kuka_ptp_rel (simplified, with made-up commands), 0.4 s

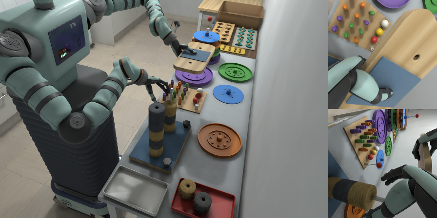R joints 60 28 -65 116 45 -85 30, 450 43 199, 62 -17 -77, 26 97 0, 73, tips 13 -3 104, 18 82 105, 3 82 105. L joints 58 81 -61 129 51 -64 -90, 524 260 295, 99 -16 0, 0 0 100, 15, tips 12 -26 104, 17 -53 106, 3 -54 105. Torso joints 315. Base. Camera 672 -655 787, -21 71 -67, 95 32 4

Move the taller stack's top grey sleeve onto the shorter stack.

R: PTP_REL {A1 0.40, A2 12.87, A3 5.45, A4 14.67, A5 10.17, A6 -4.65, A7 2.41}
R: GRIP(72.8)
L: PTP_REL {A1 -0.17, A2 -0.03, A3 -0.05, A4 -0.12, A5 -0.21, A6 0.21, A7 -0.05}
L: GRIP(0.1)
SET_torso({t1 0.8})
